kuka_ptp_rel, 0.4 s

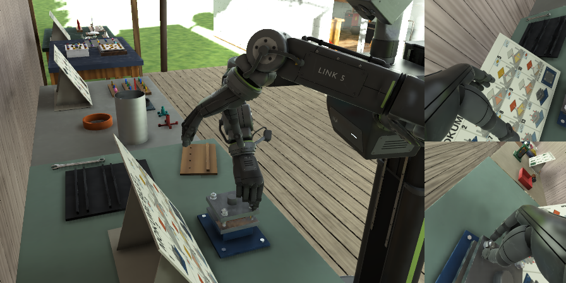R joints 92 3 -97 84 103 -48 -19, 433 182 100, 0 0 -100, -9 100 0, 8, tips 13 25 105, 13 53 106, 5 38 63, -8 34 56, -18 34 50. L joints 132 60 -110 99 101 -68 18, 538 272 312, 0 0 -100, -94 34 0, 81, tips 13 10 103, 18 -89 104, 3 -90 105, -11 -90 102, -24 -88 86. Torso joints 686. Base. Camera 641 927 619, -13 -90 -42, -99 15 0

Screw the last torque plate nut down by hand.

R: GRIP(1.0)
R: SET_thumb({thumb_x -11.0, thumb_y 7.3, thumb_z -0.4})
R: SET_index({index_x 10.4, index_y -6.7, index_z -0.9})
